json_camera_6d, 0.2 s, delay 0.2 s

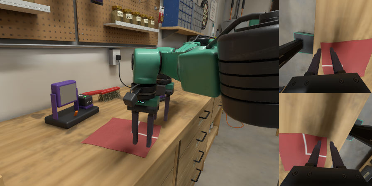R 81 93 663, -3 96 27, 94 12 -31, 30. L 7 140 498, -3 96 28, -95 -12 30, 30. Camera 1207, 3 -96 -27
{"right": {"position": [0.081, 0.093, 0.663], "rotation": [0.326, -0.248, 0.912, 0.945, 0.117, -0.306], "gripper": 0.030}, "left": {"position": [0.007, 0.140, 0.498], "rotation": [-0.324, 0.256, -0.911, -0.945, -0.116, 0.304], "gripper": 0.030}}

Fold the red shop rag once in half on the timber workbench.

{"right": {"position": [0.077, 0.101, 0.664], "rotation": [0.326, -0.243, 0.913, 0.945, 0.120, -0.306], "gripper": 0.030}, "left": {"position": [0.014, 0.151, 0.489], "rotation": [-0.325, 0.243, -0.914, -0.945, -0.110, 0.307], "gripper": 0.030}}
